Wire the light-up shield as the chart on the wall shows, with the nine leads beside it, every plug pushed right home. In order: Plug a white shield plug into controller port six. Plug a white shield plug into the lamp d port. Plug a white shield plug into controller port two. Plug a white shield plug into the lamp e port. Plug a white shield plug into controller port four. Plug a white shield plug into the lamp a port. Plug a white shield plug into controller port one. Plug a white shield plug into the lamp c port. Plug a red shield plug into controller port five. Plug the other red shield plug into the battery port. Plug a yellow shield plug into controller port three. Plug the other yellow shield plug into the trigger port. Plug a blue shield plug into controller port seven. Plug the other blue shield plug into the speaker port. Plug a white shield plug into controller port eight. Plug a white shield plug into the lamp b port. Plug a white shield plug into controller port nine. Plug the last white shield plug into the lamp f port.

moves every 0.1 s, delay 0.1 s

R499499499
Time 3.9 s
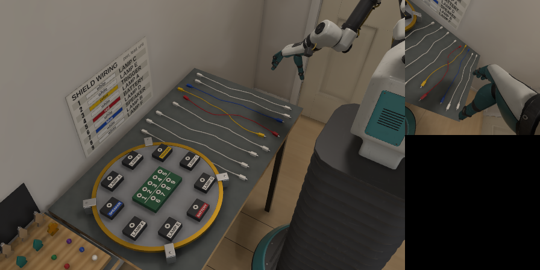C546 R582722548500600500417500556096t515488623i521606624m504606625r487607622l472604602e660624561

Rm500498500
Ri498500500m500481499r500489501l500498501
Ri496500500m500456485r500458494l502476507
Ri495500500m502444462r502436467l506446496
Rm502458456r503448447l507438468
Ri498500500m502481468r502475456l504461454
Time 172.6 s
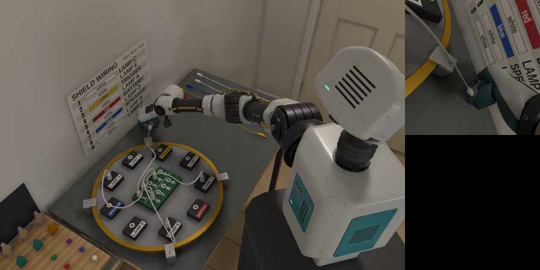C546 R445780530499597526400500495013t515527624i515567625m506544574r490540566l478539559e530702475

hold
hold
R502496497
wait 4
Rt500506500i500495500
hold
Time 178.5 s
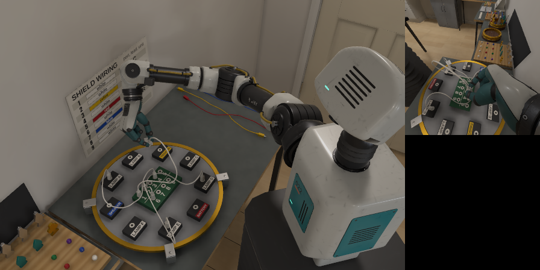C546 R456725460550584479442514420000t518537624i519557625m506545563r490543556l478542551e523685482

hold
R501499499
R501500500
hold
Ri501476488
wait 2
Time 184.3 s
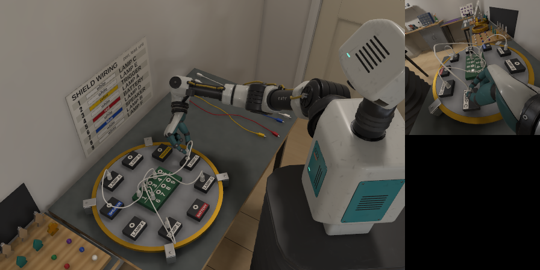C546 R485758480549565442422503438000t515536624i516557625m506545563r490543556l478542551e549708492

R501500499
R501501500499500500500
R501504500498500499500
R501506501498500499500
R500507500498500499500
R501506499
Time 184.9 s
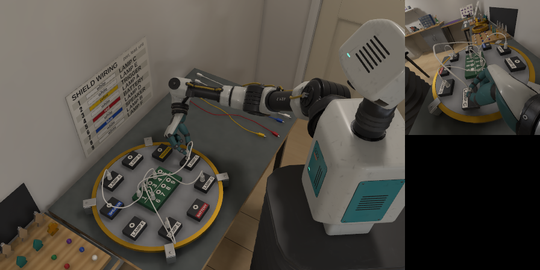C546 R485760481549563440422502438000t515536624i516557625m506545563r490543556l478542551e547709490

R501505499
R501505499
R502504499
R502504499
R502504499
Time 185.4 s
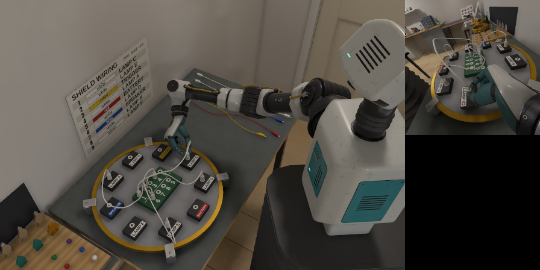C546 R485762481550563440422502438000t516536624i516556625m506545563r490543556l478542551e544709488

R502504499
hold
hold
hold
Rt501524490
hold
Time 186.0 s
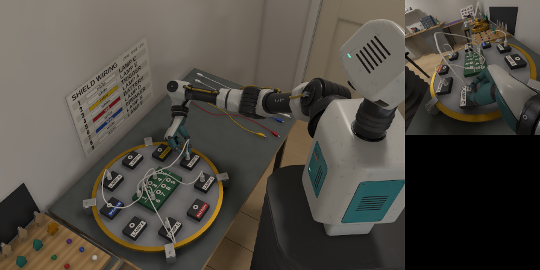C546 R485763481549563440422502438000t516536624i516556625m506545563r490543556l478542551e544709488

R503504499
R503505499
R504506499
R504507499
R505508498
R504508497
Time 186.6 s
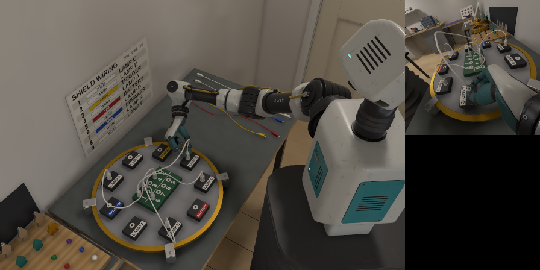C546 R485764481549563440422502438000t516536624i516556625m506545563r490543556l478542551e543709487

R502506498
R501506498
R501506499
R501506500t498524490
hold
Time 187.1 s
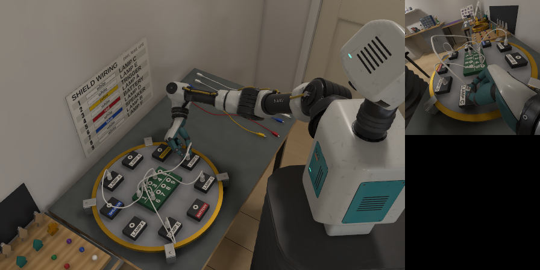C546 R485765481549563440422502438000t518536624i516556625m506545563r490543556l478542551e542709486

R502506501
R503506501t500524490
R504506501
R505506500
R505505499
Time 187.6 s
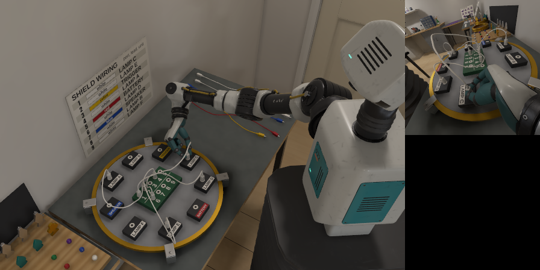C546 R485765481549562439422501438000t519536624i516557625m506545563r490543556l478542551e540709486

R505505497
R504506497
R503506498
hold
R503505499
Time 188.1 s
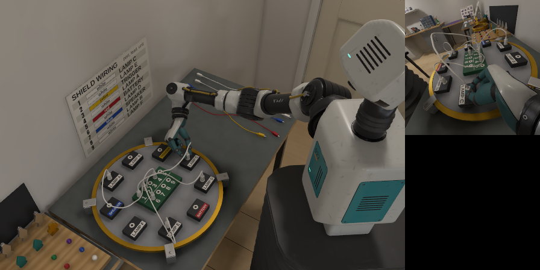C546 R485765481549563440422501438000t520537624i516557625m506545563r490543556l478542551e541709486

R503505499501500499500
hold
hold
R502502499t499517494i503483494
R501500499t500505499i501495499
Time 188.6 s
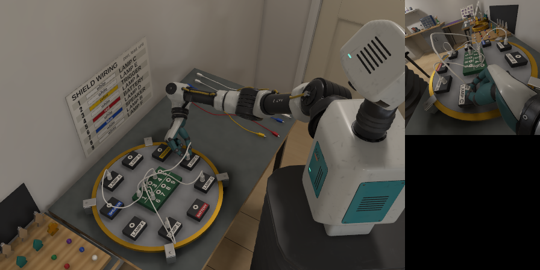C546 R485766481550562440422502438000t520537624i516557625m506545563r490543556l478542551e541709486

R501500499t500499500i500501500
R501500498t500497500i499503500
R501499498t499495499i499504499
hold
Rt499497500m500500501r500499501l500500501
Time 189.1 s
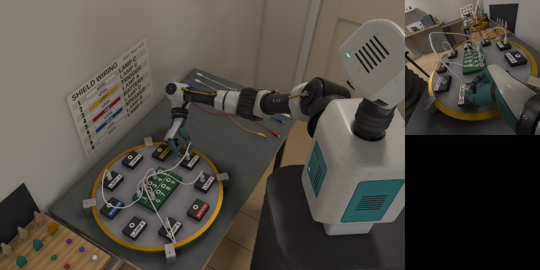C546 R485766481550562440422502438006t520532624i516561625m506545563r490543556l478542551e541709486

R502497498t497498501i499502501m500498504r500498504l500499504
R501496500t496498501i499502501m500499504r500499503l501497504
R500494501m500499507r500498506l501498505
R497491504t498499500r500499504l500500503
R495487506m500500503r500500504l500500503
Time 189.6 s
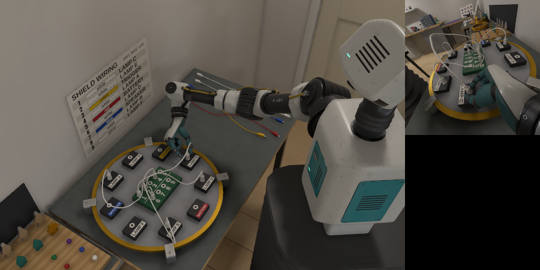C546 R485765482550563440422503438010t516529624i515564626m506543569r490541561l479539556e541709486

R493480508m500500502r500500503l500500503
R493472508t499500500m500500502l500500502
R493464508r500500502
R495457507500501501500m500500502r500500501l501500501
R498450505m500500502
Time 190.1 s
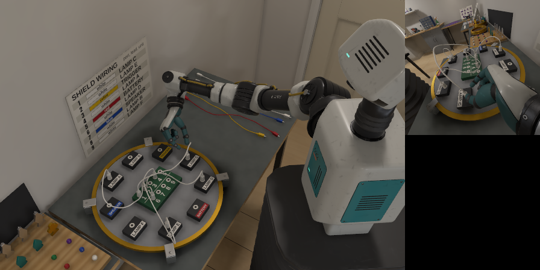C546 R481754486550563440422503438010t515529624i515564626m507543572r490541565l478539559e538705488

R504450504500500500500
R512457507500499500500
R520469512500498500500t500499500i500501500
R530486521500498500500
R536498527500498501500
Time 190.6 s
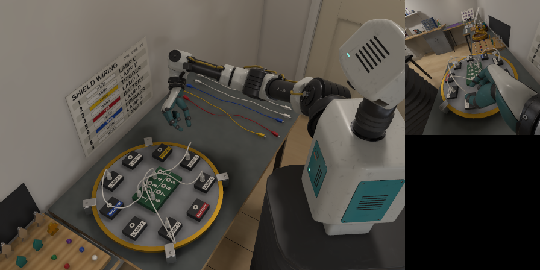C546 R485736491550563441422502437011t515528624i515565626m507543574r490541566l479539560e548698498

R536507526500498501500i500501500
R531510522
R527511518500499501500
R527511517501499501500
R527511516501498502500
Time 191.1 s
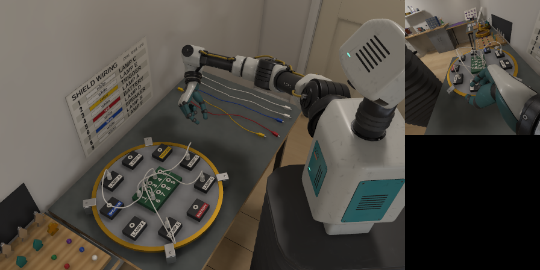C546 R499740502550564442424501435012t515528624i515566626m507543574r490541566l479539560e557693504

R528511516
R527511516501499502500
R528512515
R528511515502499501500
R528511514501499501500
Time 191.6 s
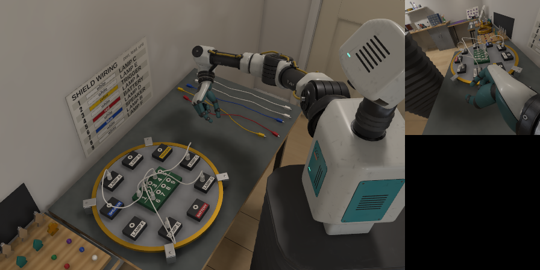C546 R512746510549566444425500434012t515528624i515566626m507543574r490541566l479539560e562690507

R528511514502499502500
R528511513t500499500i500501500
R529511513502499501500
R529510512502499502500
R530510513
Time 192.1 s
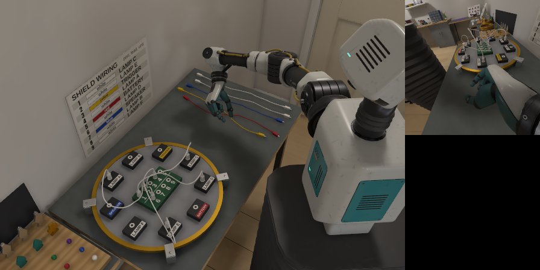C546 R525752518548569446426500433013t515527624i515566626m507543574r490541566l479539560e566688508

R530509512502499502500
R530509512502500502500
R530508511502500502500
R530508511502500502500
R532508510503499502500
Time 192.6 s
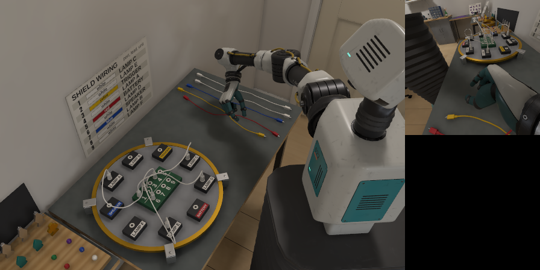C546 R538758525546572448426499433013t515527624i515566626m507543574r490541566l479539560e569687509

R541511513504499503500
R550513516505500503500
R551512514505500503500
R544509510504500503500
R531504505503499502500
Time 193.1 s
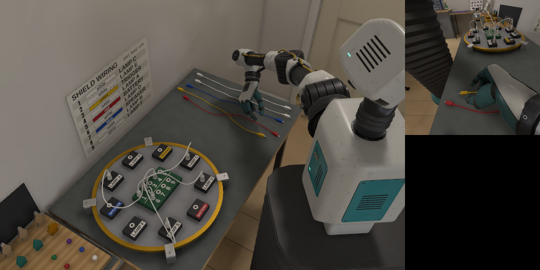C546 R558765533543577453426499433013t515527624i515567626m507543574r490541566l479539560e573688509

R519502501502499501500
R509499498
R503498496501500500500
hold
hold
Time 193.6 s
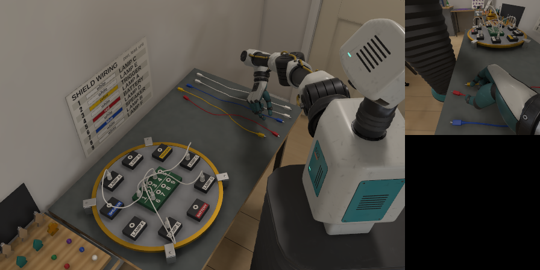C546 R565767535541579455427500432013t515527624i515567626m507543574r490541566l479539560e574690508

hold
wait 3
R501498494
R503502492
R507507488500499500500
R510512483
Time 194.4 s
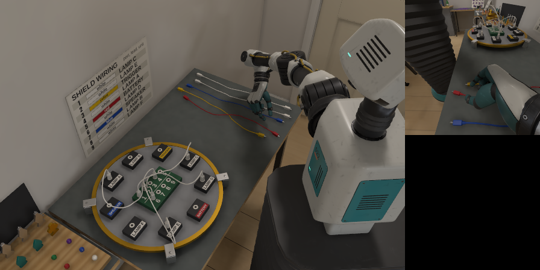C546 R566767534542579455427500432013t515527624i515567626m507543574r490541566l479539560e575689509

R512516480
R513517479500499499500
R512517482
R510515485
R506512489
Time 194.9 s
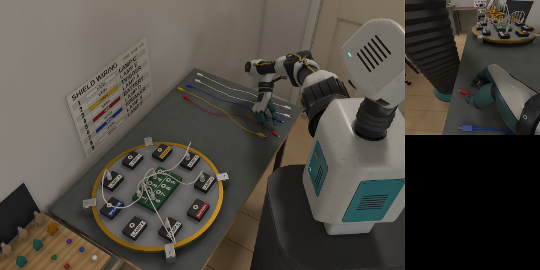C546 R571776527543578455428500431013t515527624i515567626m507543574r490541566l479539560e582690508

R504509492
R502505494
R501503495
hold
hold
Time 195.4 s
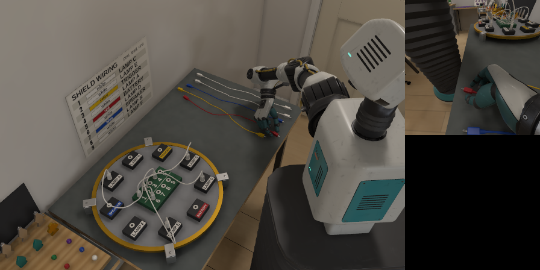C546 R573781525543578455428500431013t515527624i515567626m507543574r490541566l479539560e583694506

hold
Rt499505500i500495500
hold
Ri500494500
Rt499505500i500493500
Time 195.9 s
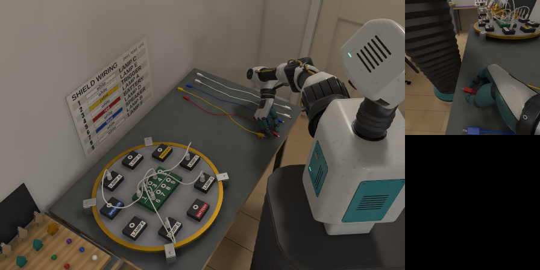C546 R573781525543578455428500431008t516530625i516563626m507543574r490541566l479539560e582694506

Rt499505500i500494500
Rt499505500i501493500
Rt499505499i501492499
Rt499506498i501492497
Rt501515494i503484493m500500498r500500498l500500498
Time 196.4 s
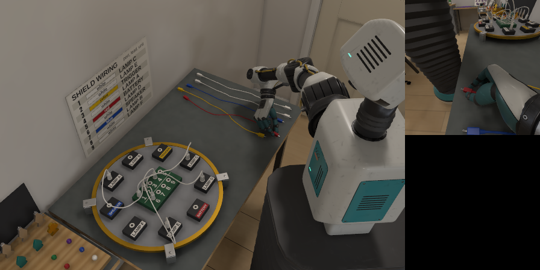C546 R573781525543578455428500431001t516534625i516557627m507543574r490541566l479539560e582694506

Rt502524490i505476488m500500497r500500497
Rt502526489i505475488m500500497l501500497
Rm500500497r500500497l501500497
Rm500500497r500500497
Rm500500497l500500498
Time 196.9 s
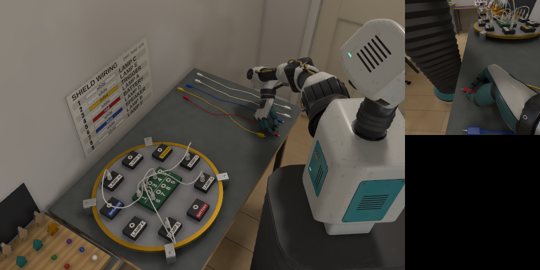C546 R573781525543578455428500431000t516535624i516556625m507543570r490540562l479539556e582694506

Rm500500497r500500497l500500498
hold
R499495497m500500497r500501497l500501498
R499492498
R498486500501499501500t501522492i504479491m500500497l500501498
R495481500t501514495i503486494m500500497r499501498
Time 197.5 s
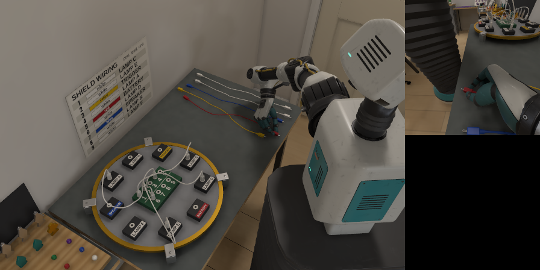C546 R573780525543579455428500431000t516535624i516556625m507544566r491541558l479540553e583693507

R489478498500497503500t501511496i502489496m500501498l500501499
R481477494498495504500r499501499l500501499
R472478490497492507500t501511497i501488496m500501499r500502499
R466480486497490510500
R462483483496488512500
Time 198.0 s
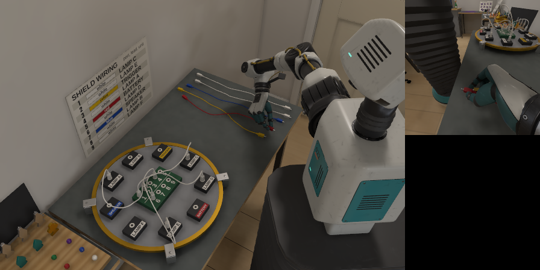C546 R565772524541581457434494425001t516535624i516557626m507545563r490543556l478542551e583684510

R461485482496488513500
R464487483496489512500t501512496
R470488485497491510500t501513496i502487495
R479490489498493507500t501512496i502488495
R487493492499495505500i502488496
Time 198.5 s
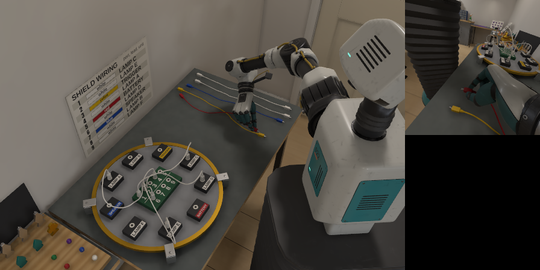C546 R549767518533585459450479416001t516535624i516556626m507545562r490543556l478542551e578680512

R494495495
hold
hold
hold
hold
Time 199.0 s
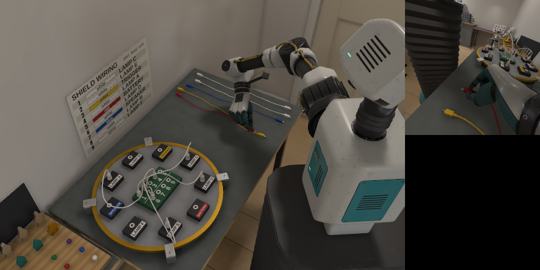C546 R546766517531586460454477414001t516535624i516557626m507545562r490543556l478542551e577680512

hold
hold
hold
hold
hold
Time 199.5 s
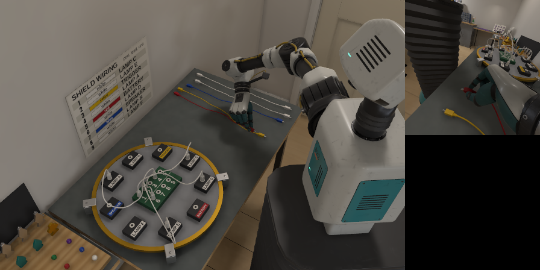C546 R546766517531586459454477415001t516535624i516557626m507545562r490543556l478542551e577680512

hold
B499498500
B495493500
R500497498 B489485501
B485479501
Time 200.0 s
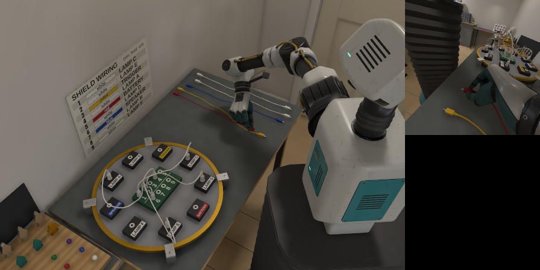C546 R547765518532586460454477414001t516535624i516557626m507545562r490543556l478542551e578680513

B484477501
B486480500
B490485500
hold
hold
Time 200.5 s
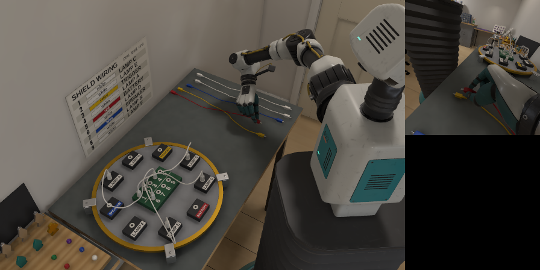C546 R554766529531586459454476415001t516535624i516557626m507545562r490543556l478542551e584679523

hold
hold
hold
hold
Rt502511497
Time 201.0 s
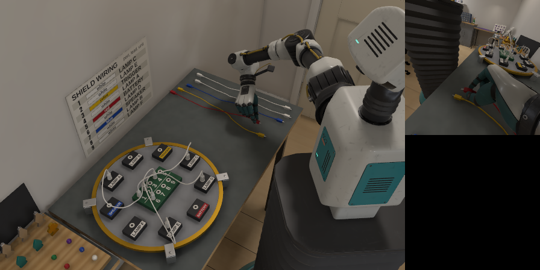C546 R553765528532586460454477414001t516535624i516557626m507545562r490543556l478542551e584679523

hold
hold
hold
hold
R496497496500499501500
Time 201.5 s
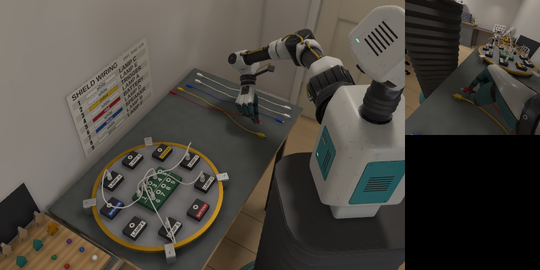C546 R553765528532586460454477414001t516535624i516557626m507545562r490543556l478542551e584679524

R491496494500498503500
R481493489499496506500
R471491486499494509500
R461487481499492513500
R455485477499490516500
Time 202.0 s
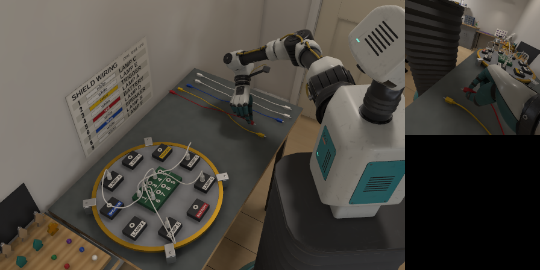C546 R545764525527588460461472412001t516535624i516557626m507545562r490543556l478542551e583680523

R452482474500490518500
R453482473500490519500t501514495i502485494
R455481473500490519500t502517494i503483493
R457481473500490519500t502519493i504480492
R458480471500490520500t502522492i504478491
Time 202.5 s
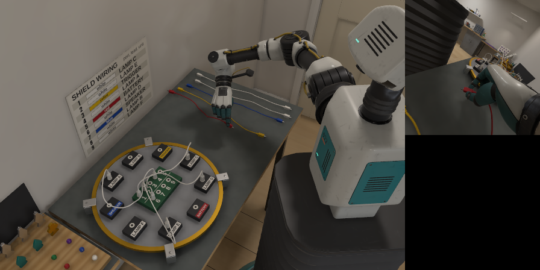C546 R523757514507593463486464408001t516535624i516556626m507545562r490543556l478542551e579680523

R458478470501491520500t502524490i503476488
R459476469501491520500t504525490i500475487
R459474468502491520500
R459472467502492521500i504475488
R459471466502492521500
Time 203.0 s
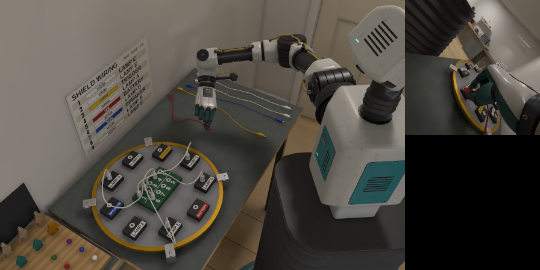C546 R502747500483592464512466407000t516535624i516556625m507545562r490543556l478542551e576682522

R460471466502493521500
R462471465502493521500
R464474466503494520500
R465477466503494521500
R467482466503494521500
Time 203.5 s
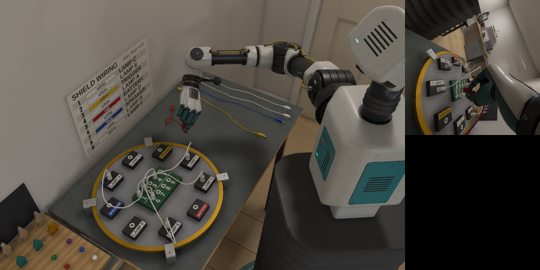C546 R483734485458584464532477408000t516535624i517556626m507545562r490543556l478542551e571687520

R469487466502494521500t503519493i502483493
R471494466502495520500t503512496i501490496
R473501467502495520500
R477511472502496517500
R482521477502497514500t500512496i502488496
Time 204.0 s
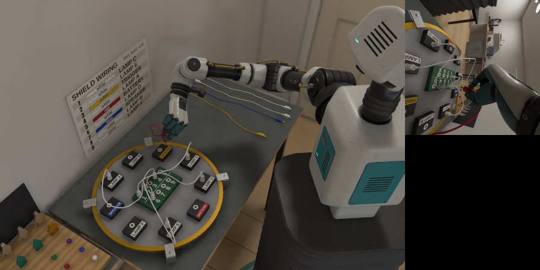C546 R468730470437568462545493411001t518535624i516557626m507545562r490543556l478542551e564701511

R488533485501499509500
R494541491501499505500
R498545496
R501543498
R502536498
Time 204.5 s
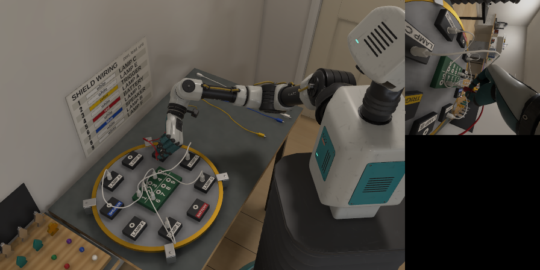C546 R463747464431561462548499412001t518535624i516557626m507545562r490543556l478542551e561715499

R502527498t499511497
R501516498t499512496i502486495
R501509499t499511496i502487495
Ri502488496
hold
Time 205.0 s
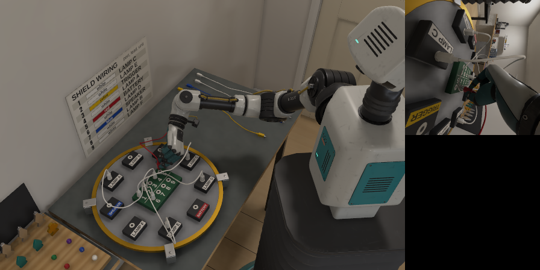C546 R463758464431561462548500412001t517535624i516556626m507545562r490543556l478542551e561719494

hold
hold
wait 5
R501499500
hold
hold
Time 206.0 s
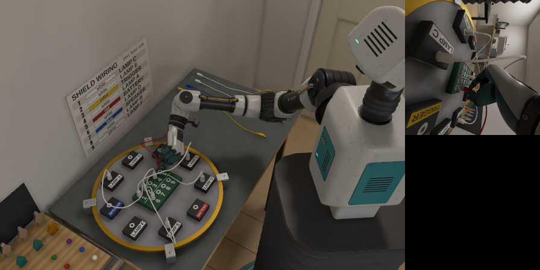C546 R463758464431561462548500412001t517535624i516557626m507545562r490543556l478542551e561719494

hold
R501500500500500501500
R501502500500500502500
R501504501500500503500
R502506500500500503500
R502507500500500503500
